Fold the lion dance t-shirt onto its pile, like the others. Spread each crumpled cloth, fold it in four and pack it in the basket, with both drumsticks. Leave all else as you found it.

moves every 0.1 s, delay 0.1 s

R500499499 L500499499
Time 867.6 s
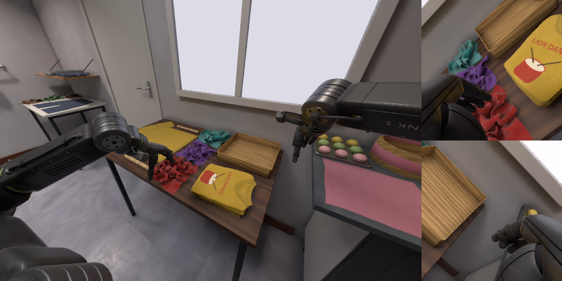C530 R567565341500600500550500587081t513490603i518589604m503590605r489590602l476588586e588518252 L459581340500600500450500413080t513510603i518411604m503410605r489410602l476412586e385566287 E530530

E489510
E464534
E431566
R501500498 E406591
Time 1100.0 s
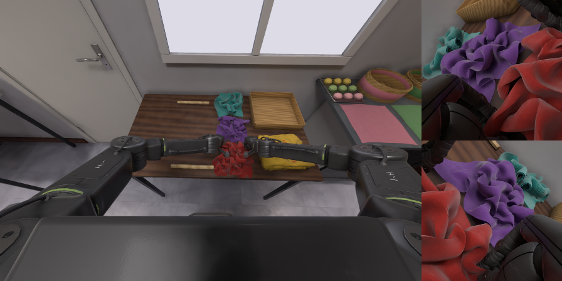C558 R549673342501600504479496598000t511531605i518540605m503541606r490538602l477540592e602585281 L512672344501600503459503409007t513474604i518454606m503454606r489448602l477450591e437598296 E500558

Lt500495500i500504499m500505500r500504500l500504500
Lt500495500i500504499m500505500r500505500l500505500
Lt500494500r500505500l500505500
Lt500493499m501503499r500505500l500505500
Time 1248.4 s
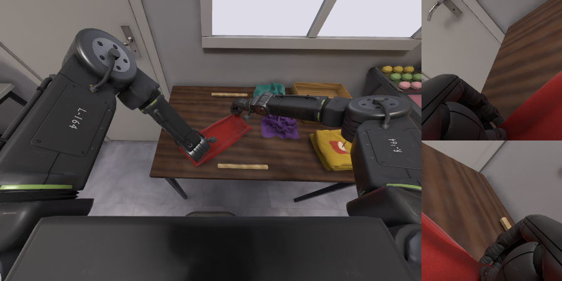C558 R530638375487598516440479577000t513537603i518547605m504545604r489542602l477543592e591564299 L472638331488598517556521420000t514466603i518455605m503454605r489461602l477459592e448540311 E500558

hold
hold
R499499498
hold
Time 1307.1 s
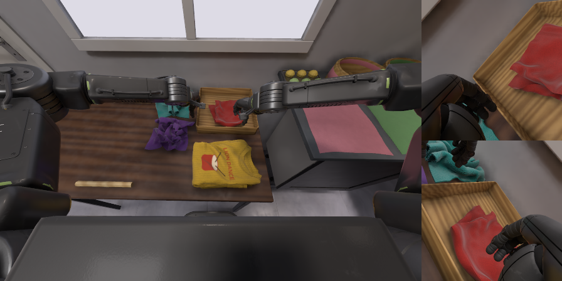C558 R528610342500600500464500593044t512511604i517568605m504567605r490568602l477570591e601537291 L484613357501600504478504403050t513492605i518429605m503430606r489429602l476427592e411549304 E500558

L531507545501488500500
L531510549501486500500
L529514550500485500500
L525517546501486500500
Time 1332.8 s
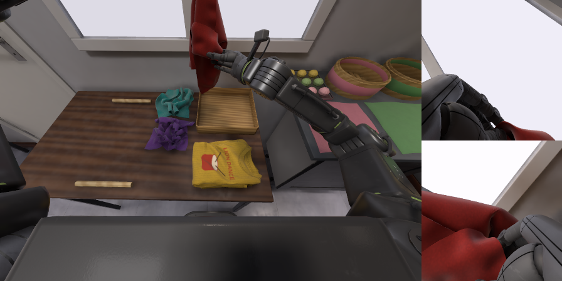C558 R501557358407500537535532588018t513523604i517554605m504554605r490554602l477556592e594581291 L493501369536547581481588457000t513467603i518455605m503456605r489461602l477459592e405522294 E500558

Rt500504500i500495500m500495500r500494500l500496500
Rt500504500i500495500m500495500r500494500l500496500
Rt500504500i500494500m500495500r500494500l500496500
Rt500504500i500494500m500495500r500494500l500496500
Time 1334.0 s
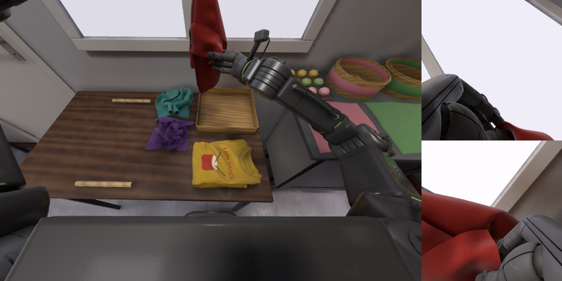C558 R501557358407500537535532588000t512530606i518542605m503541606r490538602l477540592e594581291 L493501369536547581481588457000t513467603i518455605m503456605r489461602l477459592e405522294 E500558

hold
Ri495492496
Rm501492496
hold
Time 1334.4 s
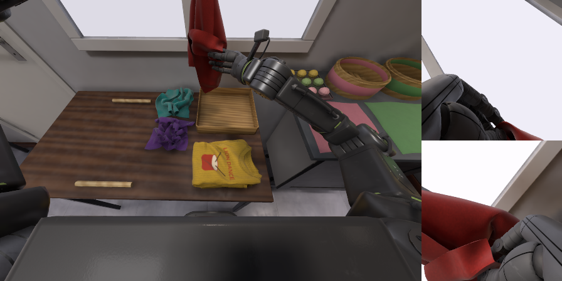C558 R501557358407500537535532588000t512533605i521539605m503541606r490538602l477539592e594581291 L493501369536547581481588457000t513467603i518455605m503456605r489461602l477459592e405522294 E500558

hold
hold
hold
hold
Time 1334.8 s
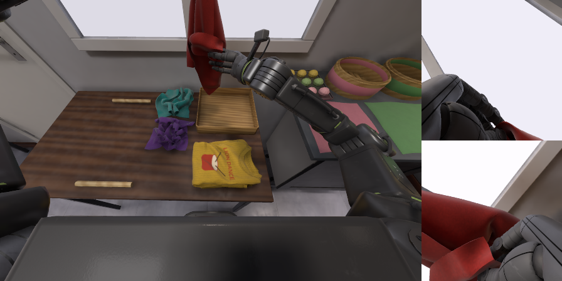C558 R501557358407500537535532588000t512534605i521540605m504542607r490538602l477539592e594581291 L493501369536547581481588457000t513467603i518455605m503456605r489461602l477459592e405522294 E500558

hold
hold
hold
hold
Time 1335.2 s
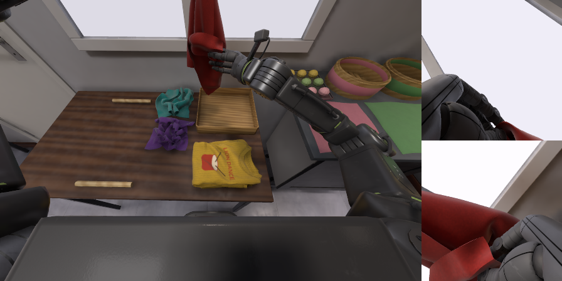C558 R501557358407500537535532588000t512534605i521540605m504542607r490538602l477539592e594581291 L493501369536547581481588457000t513467603i518455605m503456605r489461602l477459592e405522294 E500558

hold
hold
hold
hold
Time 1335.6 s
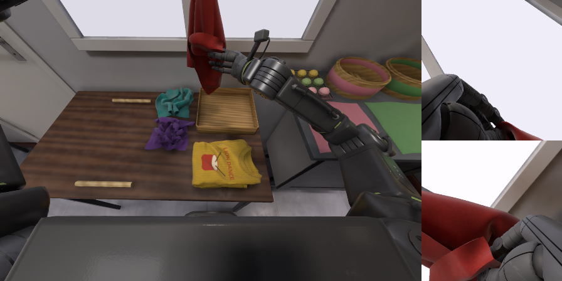C558 R501557358407500537535532588000t512534605i521540605m504542607r490538602l477539592e594581291 L493501369536547581481588457000t513467603i518455605m503456605r489461602l477459592e405522294 E500558

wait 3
R501498499502499497500 L498500498
R503496499503499495500 L496501498499500500500
R505495499505499493500 L493502497
R506494499505499491500 L492503497498501501500
R506494499506498490500 L491504497
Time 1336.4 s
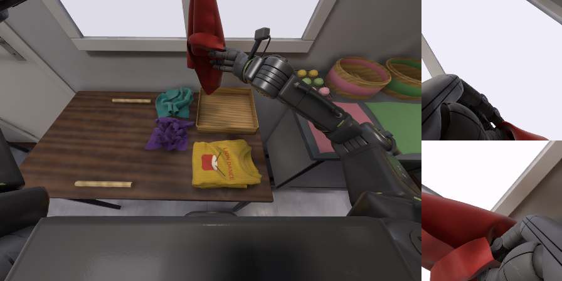C558 R502556358407503536536528589000t512534605i521540605m504542607r490538602l477539592e595579291 L491501368536547580480588457000t513467603i518455605m503456605r489461602l477459592e405522293 E500558

R506493499507498489500 L490504497498501501500
R507492499507497488500 L490505496498501501500
R508492499508497487500 L489505496497501501500
R508491499508497486500 L488506495497501501500
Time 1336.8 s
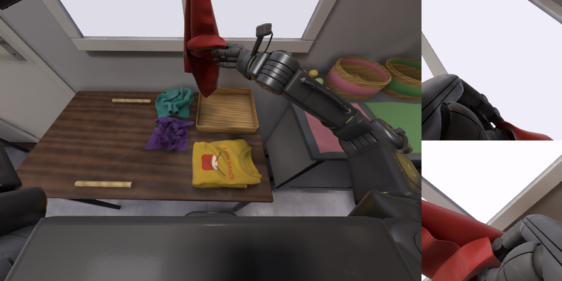C558 R503555358407510535536519591000t512534605i521540605m504542607r490538602l477539592e597576291 L489503368537549579479587455000t513467603i518455605m503456605r489461602l477459592e402523292 E500558

R508491499509497486500 L488506495497501501500e490499491
R509490499509497485500 L488506495497501502500
R509489499510497485500 L487507496497501502500
R510489499510497484500 L487508495497501502500
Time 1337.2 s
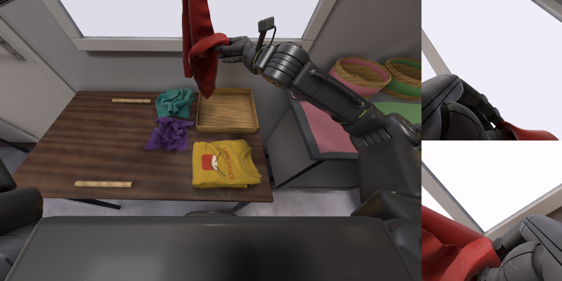C558 R506552358408522533535503594000t512534605i521540605m504542607r490538602l477539592e600571291 L485505367537552577477585453000t513467603i518455605m503456605r489461602l477459592e399523289 E500558

R510489500510497483500e510479497 L487508495497501501500
R510489499510497483500e509478497 L487508495497501501500
R511488499510497482500e510478496 L487508495496501501500
R511487499511496482500e510479495 L487509494496501502500
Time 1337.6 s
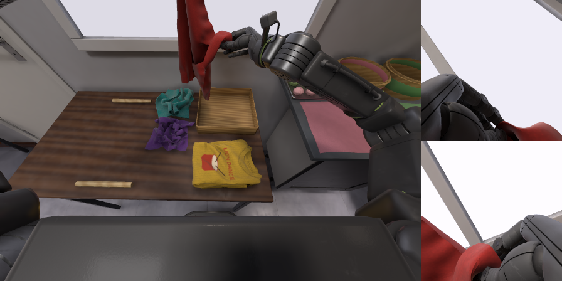C558 R509550358412533533532490594000t512534605i521540605m504542607r490538602l477539592e603565290 L482508366537555575476584451000t513467603i518455605m503456605r489461602l477459592e396523286 E500558

R511487499511496482500e509479495 L487509494496500502500
R511487499511496482500 L487510494496500502500
R511487499511497481500 L488511494496500502500
R512487499511497481500 L488511494496501502500
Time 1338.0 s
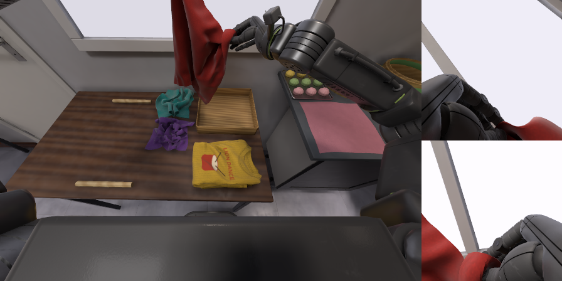C558 R513547358419547535523472593000t512535605i522540605m504542607r490538602l477539592e606558288 L477512364536559572474581447000t513467603i518455605m503456605r489461602l477459592e392524283 E500558

R512487498512497481500 L488511494496501502500
R512487498512496482500 L488511495496500502500
R512487498511496482500 L488511494496500502500
R511486498511496482500 L489511494496500502500
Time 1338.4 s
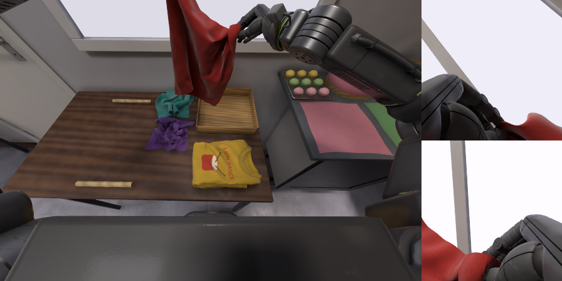C558 R517543358428558538513457589000t512535605i522540605m504542607r490538602l477539592e608553287 L473515363535563570472578444000t513467603i518455605m503456605r489461602l477459592e390525281 E500558

R511486499511497482500 L489512494496501502500
R511487499511497482500 L489512494496501502500
R511487498511497482500 L489512494496500502500
R511487498510496483500 L490512494496500502500
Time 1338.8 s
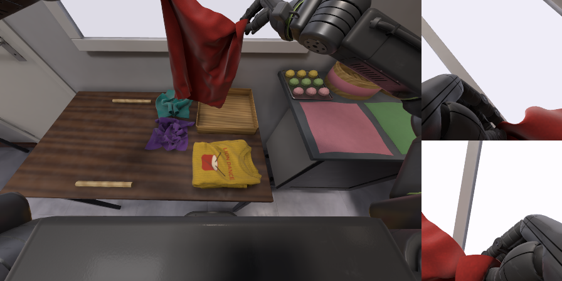C558 R520540358438566543501446584000t512535605i522540605m504542607r490538602l477539592e610549285 L470519362534566567470575441000t513467604i518455605m503456605r489461602l477459592e387526278 E500558

R511487498510497483500 L491511494496500502500
R511487498510497484500 L492511494
R511488498510497485500 L492511495497500502500
R510489498509497485500 L492511495497500502500
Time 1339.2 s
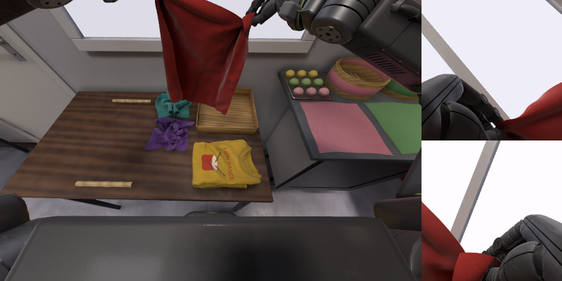C558 R524536358449571548488439578000t512535605i522540605m504542607r490538602l477539592e611545283 L467523360533569564469572438000t513467604i518455605m503456605r489461602l477459592e385527276 E500558

R510489499508497486500 L492511495497501502500
R509490499508497487500e502489495 L493510495497501502500
R509490499508498487500 L493509495497500501500
R509491498507498488500 L493508495497500501500
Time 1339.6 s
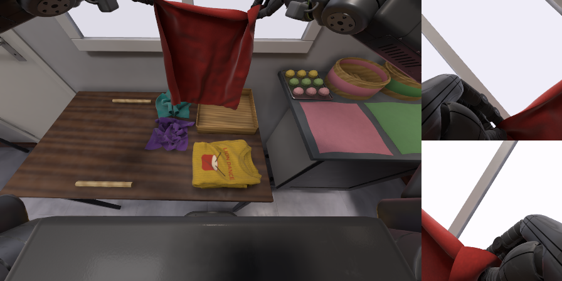C558 R527533358458574553476435572000t512535605i523542606m504542607r490538602l477539592e612542282 L465526359532572562467570436000t514467603i519455605m503456604r489461602l477459592e384529274 E500558

R509491498506498489500t502519492 L493507495497500501500
R509492498506498490500 L494507496
R508493499505499492500 L494506497498500501500e498499495
R507495499504499494500
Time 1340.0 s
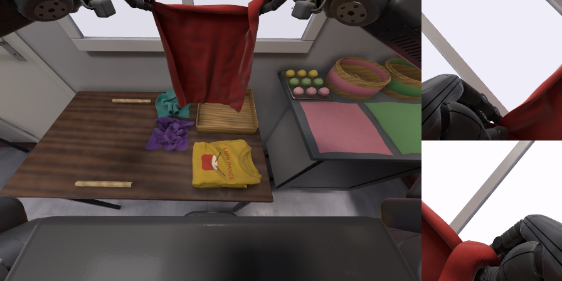C558 R529531358465574557467433567000t514535605i523544606m504542607r490538602l477539592e612540280 L464529358531574560466568435000t516466603i519453606m503456604r489461602l477459592e383530273 E500558

L496502498
hold
hold
L498499499
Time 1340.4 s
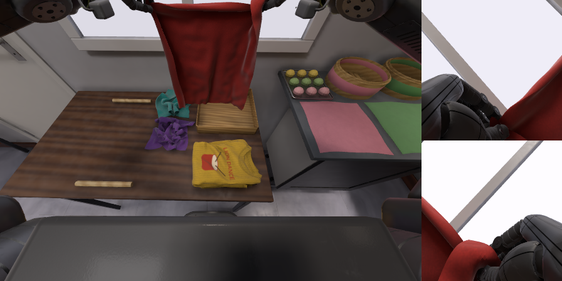C558 R530529358468574559464433564000t514535605i523544606m504542607r490538602l477539592e613539280 L463530358531574559466567434000t518465603i519452606m503456604r489461602l477459592e382529272 E500558

hold
hold
hold
hold
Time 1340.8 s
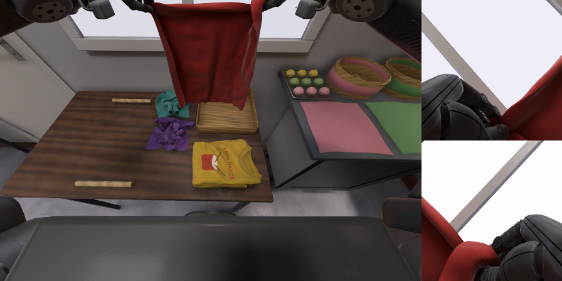C558 R530529358468574559463433564000t514535605i523544606m504542607r490538602l477539592e613539279 L463530358531574559466567434000t518465603i519452606m503456604r489461602l477459592e382529272 E500558

hold
hold
R502501493498501499500 L499500494498499501500
R501502487495501498500 L499501488496499503500
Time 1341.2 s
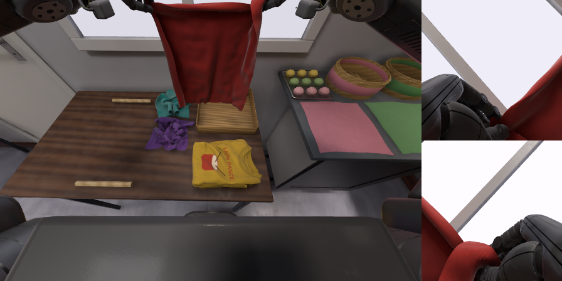C558 R530529358468574559463433564000t514535605i523544606m504542607r490538602l477539592e613539279 L463530358531575559466567434000t518465603i519452606m503456604r489461602l477459592e382529272 E500558

R501504480493501496500 L500503481493500504500
R500505475491501495500 L501504477492500505500
R500506472490501494500 L501504474490500505500
R500506471489501494500 L502505473490499505500
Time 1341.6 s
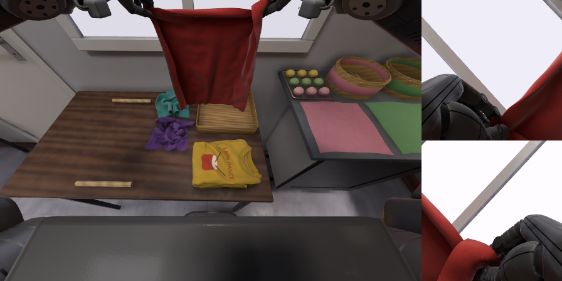C558 R530530354470578555462437568000t514535605i523544606m504542607r490538602l477539592e613538278 L464531353529578555464562430000t518465603i519452606m503456604r489461602l477459592e382528271 E500558

R500506473489500495500 L502504475490499505500
R500505476491500496500 L502504478492500505500
R500503483493500497500e502493496 L501502485494500504500
L500501491
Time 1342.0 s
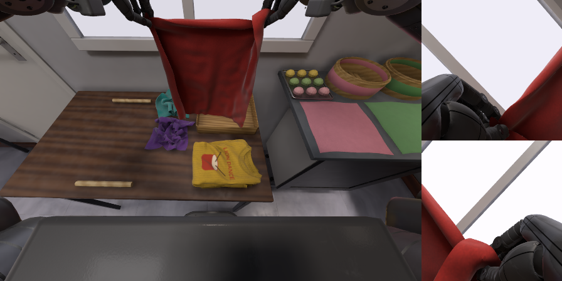C558 R530533346475585547459447574000t514535605i523543606m504542607r490538602l477539592e614536277 L464533346524585547461553424000t518465603i519452606m503456604r489461602l477459592e382526269 E500558

hold
R500500497
hold
hold
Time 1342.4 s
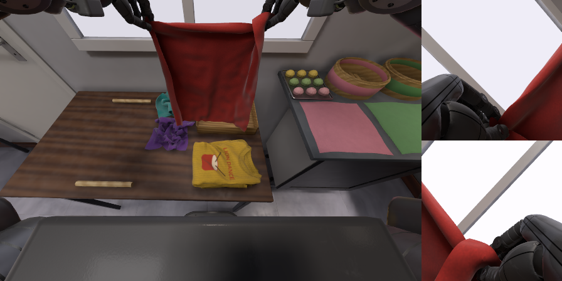C558 R530533343476587544459450576000t514535605i523543606m504542607r490538602l477539592e614534277 L464534344522587545460550423000t518465603i519452606m503456604r489461602l477459592e382525269 E500558

B500501500
B499505500
B498511500
B497519500
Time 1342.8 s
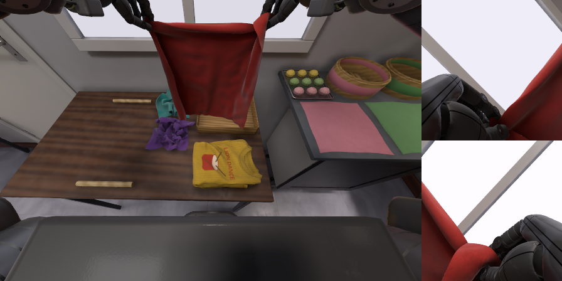C558 R529534343476587543459450576000t514535605i523543606m504542607r490538602l477539592e613534276 L464534344522587544460550423000t518465603i519452606m503456604r489461602l477459592e381525269 E500558

B497528500
B495535500
B494542500
B493548500
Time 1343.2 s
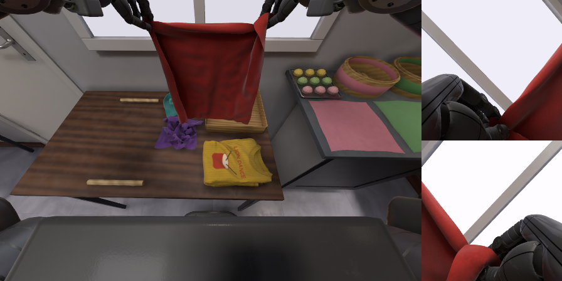C558 R529534343476587543459450576000t514535605i523543606m504542607r490538602l477539592e613534277 L464533344522587544460550423000t518465603i519452606m503456604r489461602l477459592e381526269 E500558

B493554500
B492559500
B491563500
B490567500
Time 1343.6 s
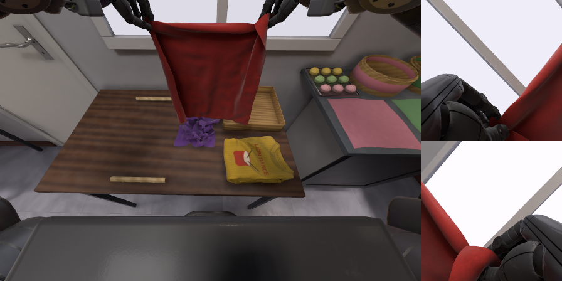C558 R529534343476587543459450576000t514535605i523543606m504542607r490538602l477539592e616534277 L464533344522587544460550423000t518465603i519452606m503456604r489461602l477459592e384525269 E500558

B490570501
B490572501
B490573500
B489574500
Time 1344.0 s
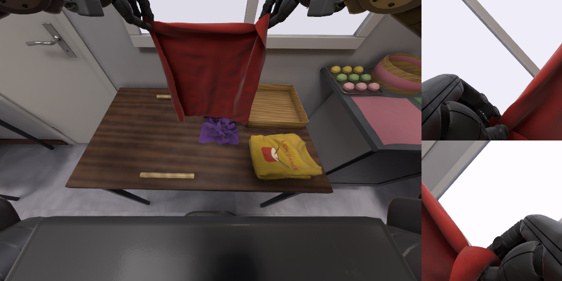C558 R530533343476587543458450576000t514535605i523543606m504542607r490538602l477539592e618534277 L464534344522587544460550423000t518465603i519452606m503456604r489461602l477459592e385525270 E500558

R501500499 B489574500
B490573500
B490570500
B490567501
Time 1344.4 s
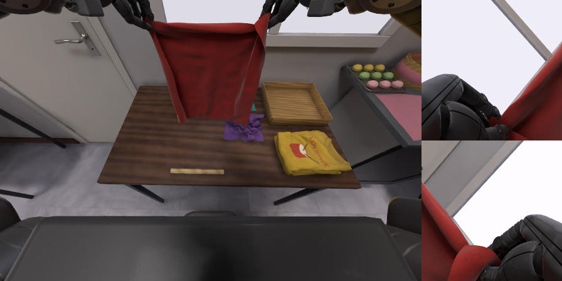C558 R530533343476587544458450576000t514535605i523543606m504542607r490538602l477539592e614534277 L464534344522587544460550423000t518465603i519452606m503456604r489461602l477459592e382525269 E500558

B491564501
B492560500
B493554500
B493548500
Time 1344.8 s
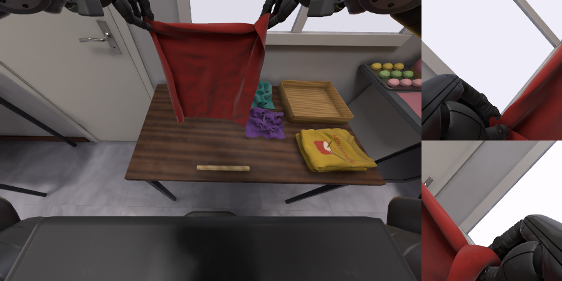C558 R530533343476587543458451576000t514535605i523543606m504542607r490538602l477539592e617534277 L464534344522587544460550423000t518465603i519452606m503456604r489461602l477459592e385525270 E500558

B494542500
B495535500
B496528500
B497520500
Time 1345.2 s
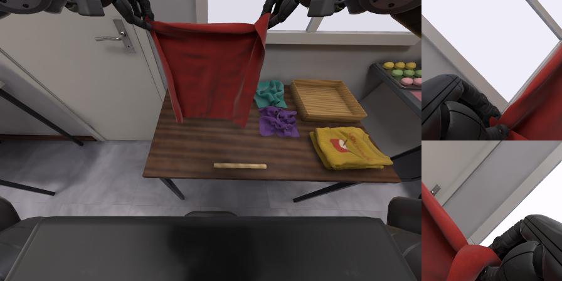C558 R530533343476587544458450576000t514535605i523543606m504542607r490538602l477539592e616534277 L464534344522587544460550423000t518465603i519452606m503456604r489461602l477459592e384525270 E500558

B498512500
hold
hold
hold
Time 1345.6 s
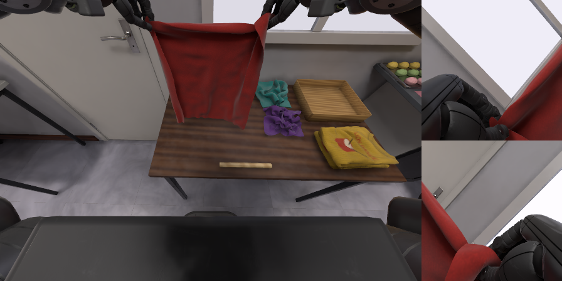C558 R530534343476587543458451576000t514535605i523543606m504542607r490538602l477539592e615534276 L465534344522587544460550423000t518465603i519452606m503456604r489461602l477459592e382525269 E500558

hold
hold
L499499498500500500500
hold
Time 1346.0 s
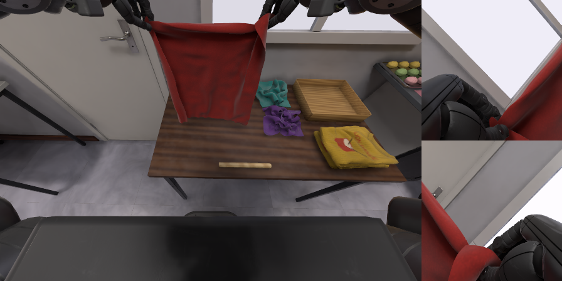C558 R530534343476587543458450576000t514535605i523543606m504542607r490538602l477539592e614534276 L464534344522587544460550423000t518465603i519452606m503456604r489461602l477459592e382525269 E500558

L501499499
L500499499
hold
hold
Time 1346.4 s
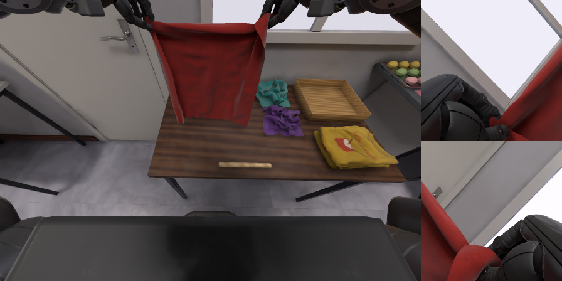C558 R530534343476587543458450576000t514535605i523543606m504542607r490538602l477539592e614534276 L465534344522587544460549423000t518465603i519452606m503456604r489461602l477459592e382525269 E500558

hold
hold
hold
hold
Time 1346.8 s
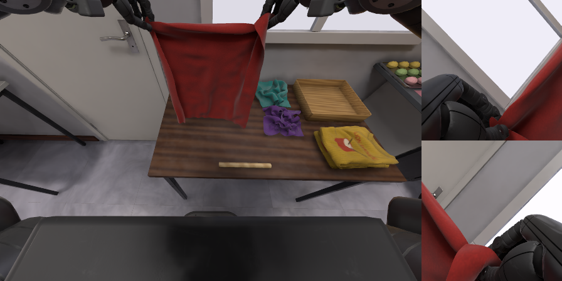C558 R530534343476587543458450576000t514535605i523543606m504542607r490538602l477539592e614534276 L464534344522587544460549423000t518465603i519452606m503456604r489461602l477459592e382525269 E500558

hold
hold
hold
hold
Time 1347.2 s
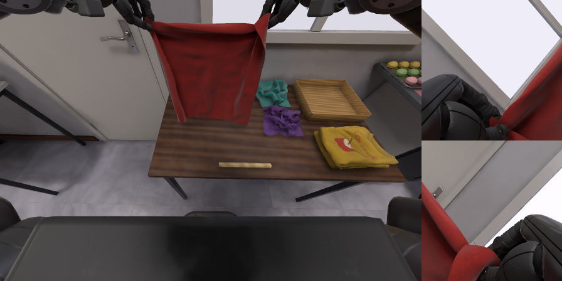C558 R530534343476587543458450576000t514535605i523543606m504542607r490538602l477539592e614534276 L464534344522587544460549423000t518465603i519452606m503456604r489461602l477459592e382525269 E500558

hold
hold
hold
hold
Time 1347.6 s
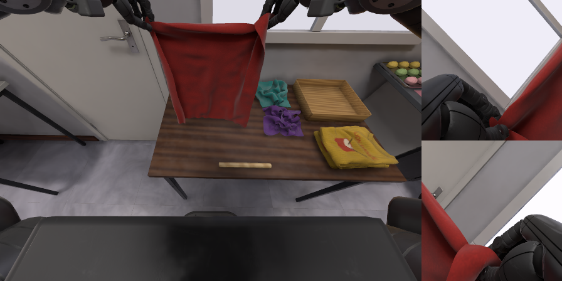C558 R530534343476587543458450576000t514535605i523543606m504542607r490538602l477539592e614534276 L464534344522587544460549423000t518465603i519452606m503456604r489461602l477459592e382525269 E500558

hold
hold
hold
hold
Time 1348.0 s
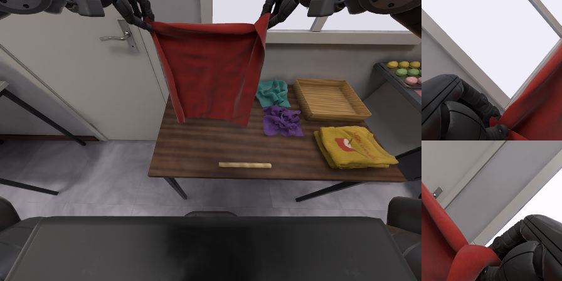C558 R530534343476587543458450576000t514535605i523543606m504542607r490538602l477539592e614534276 L464534344522587544460549423000t518465603i519452606m503456604r489461602l477459592e382525269 E500558

hold
hold
hold
hold
